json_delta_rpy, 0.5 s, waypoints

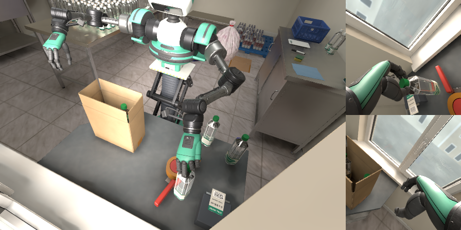R 522 -331 362, 12 12 -99, 96 25 15, 54, tips 15 12 125, 23 81 125, 7 81 126, -10 40 66, -21 39 59. L 688 374 253, 8 28 -96, -99 -6 -10, 21, tips 16 -28 124, 24 -62 125, 6 -65 125, -10 -41 58, -22 -41 52. Base. Camera 969 400 792, -66 -23 -72, -41 91 8

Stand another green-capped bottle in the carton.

{"right": {"position": {"x": -1.5, "y": -1.0, "z": 0.0}, "rotation": {"roll": 0.1, "pitch": -0.1, "yaw": 0.0}, "grip": 0.57, "thumb": {"thumb_x": -0.1, "thumb_y": 0.1, "thumb_z": 0.0}, "index": {"index_x": 0.0, "index_y": 0.2, "index_z": 0.0}, "middle": {"middle_x": 0.0, "middle_y": 0.9, "middle_z": -0.1}, "ring": {"ring_x": -0.1, "ring_y": 0.3, "ring_z": -0.6}, "little": {"little_x": 0.6, "little_y": 0.1, "little_z": -0.3}}, "left": {"position": {"x": -30.2, "y": -86.5, "z": 121.9}, "rotation": {"roll": 0.1, "pitch": -0.2, "yaw": -13.6}, "grip": 0.06, "thumb": {"thumb_x": 1.9, "thumb_y": -32.5, "thumb_z": -13.5}, "index": {"index_x": -2.9, "index_y": 15.6, "index_z": -6.0}, "middle": {"middle_x": 0.0, "middle_y": 17.4, "middle_z": -8.0}, "ring": {"ring_x": -0.9, "ring_y": -1.6, "ring_z": -2.2}, "little": {"little_x": 0.2, "little_y": -0.4, "little_z": -0.8}}, "base": {"forward": -0.1, "left": 0.0, "turn_left": 0.0}}
